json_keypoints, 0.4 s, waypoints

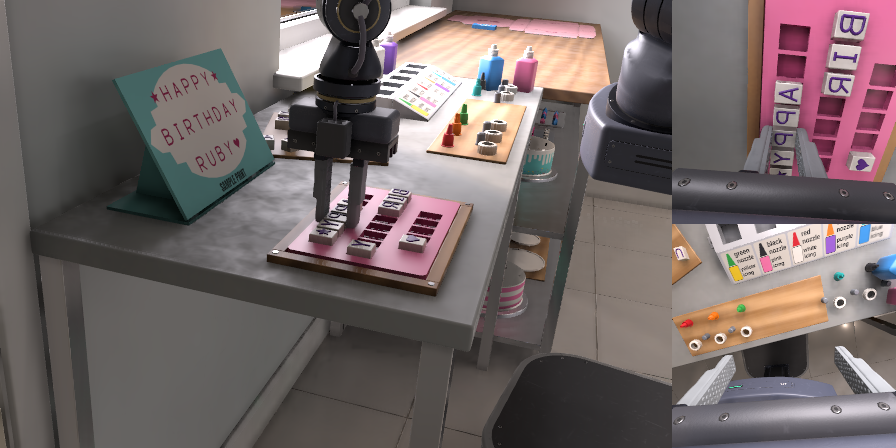R 365 -95 270, 0 0 -100, 0 -100 0, 110. L 348 579 25, 0 0 -100, -98 -18 0, 25. Camera 16 1236 322, 42 -82 -39, -88 -48 6
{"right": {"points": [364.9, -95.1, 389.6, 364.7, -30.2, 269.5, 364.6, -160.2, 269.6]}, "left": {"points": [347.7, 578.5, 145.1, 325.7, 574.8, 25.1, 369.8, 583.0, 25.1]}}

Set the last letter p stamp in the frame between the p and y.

{"left": {"points": [347.9, 578.2, 145.3, 320.1, 573.6, 25.3, 375.7, 583.9, 25.4]}}
